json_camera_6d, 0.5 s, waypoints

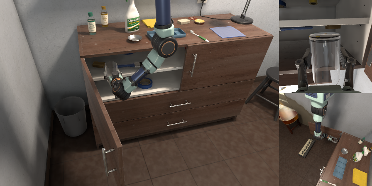R -164 -117 1209, -33 -47 82, -94 20 -26, 65. Base. Camera 1392, 1 -78 -62
{"arm": {"position": [-0.164, -0.117, 1.209], "rotation": [0.037, 0.859, 0.511, -0.944, 0.198, -0.263], "gripper": 0.065}, "base": [0.000, 0.000, 0.000]}

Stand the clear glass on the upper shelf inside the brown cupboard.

{"arm": {"position": [-0.185, -0.159, 1.267], "rotation": [0.038, 0.859, 0.511, -0.944, 0.198, -0.263], "gripper": 0.055}, "base": [0.000, 0.000, 0.000]}
